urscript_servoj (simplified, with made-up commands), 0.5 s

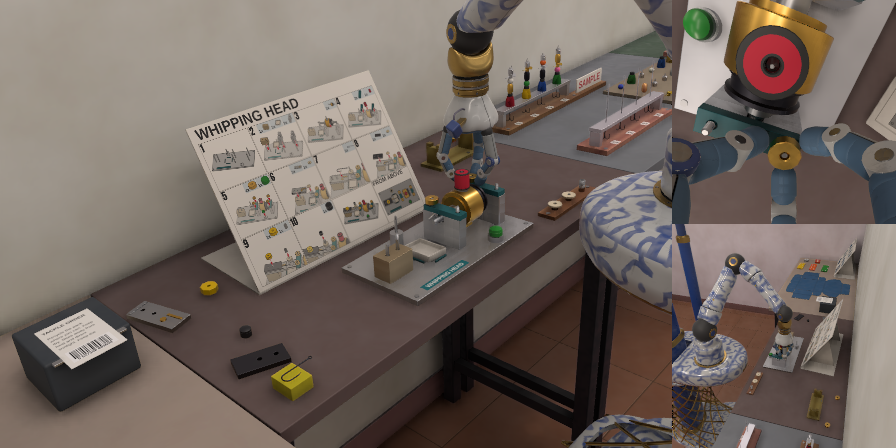R joints -74 39 -69 122 47 53 -12, 413 121 87, -1 1 -100, 98 -20 -1, 24, tips 0 -20 146, 17 11 146, -17 10 146. Torso joints 501. Base. Camera -261 1056 581, 67 -60 -45, -70 -71 -9
servoj([-1.2830, 0.6742, -1.1961, 2.1358, 0.8289, 0.9209, -0.2087])
rq_move(212)
set_thumb([0.000, -0.020, 0.146])
set_index([0.017, 0.011, 0.146])
set_middle([-0.017, 0.010, 0.146])
set_torso([0.501])
set_base([0.000, 0.000, 0.0000])

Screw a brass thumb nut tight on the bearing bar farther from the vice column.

servoj([-1.2097, 0.5852, -1.0767, 2.1338, 0.7090, 0.8483, -0.7053])
rq_move(222)
set_thumb([0.000, -0.017, 0.147])
set_index([0.014, 0.008, 0.147])
set_middle([-0.016, 0.009, 0.147])
set_base([0.000, 0.000, 0.0002])
